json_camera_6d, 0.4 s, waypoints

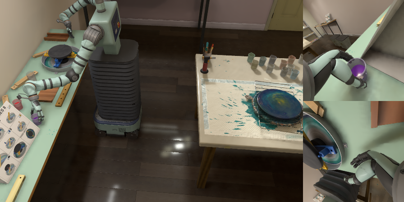R -715 -595 2390, 50 59 -64, 4 72 69, 37, tips 12 14 105, 18 64 105, 3 64 105. L -763 109 1763, -26 87 42, -82 -43 38, 70, tips 12 2 105, 17 -81 106, 3 -81 105. Base. Camera 1376, 0 -71 -71
{"right": {"position": [-0.715, -0.595, 2.390], "rotation": [-0.867, 0.371, -0.334, 0.041, 0.719, 0.694], "gripper": 0.037, "thumb": [0.012, 0.014, 0.105], "index": [0.018, 0.064, 0.105], "middle": [0.003, 0.064, 0.105]}, "left": {"position": [-0.763, 0.109, 1.763], "rotation": [-0.510, 0.246, -0.824, -0.819, -0.430, 0.379], "gripper": 0.070, "thumb": [0.012, 0.002, 0.105], "index": [0.017, -0.081, 0.106], "middle": [0.003, -0.081, 0.105]}, "base": [0.000, 0.000, 0.000]}

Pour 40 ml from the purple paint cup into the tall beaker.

{"right": {"position": [-0.715, -0.595, 2.390], "rotation": [-0.867, 0.371, -0.333, 0.041, 0.719, 0.694], "gripper": 0.037, "thumb": [0.012, 0.014, 0.105], "index": [0.018, 0.064, 0.105], "middle": [0.003, 0.064, 0.105]}, "left": {"position": [-0.765, 0.113, 1.765], "rotation": [-0.511, 0.245, -0.824, -0.818, -0.432, 0.379], "gripper": 0.057, "thumb": [0.012, -0.005, 0.105], "index": [0.017, -0.075, 0.106], "middle": [0.003, -0.073, 0.105]}, "base": [0.000, 0.000, 0.000]}
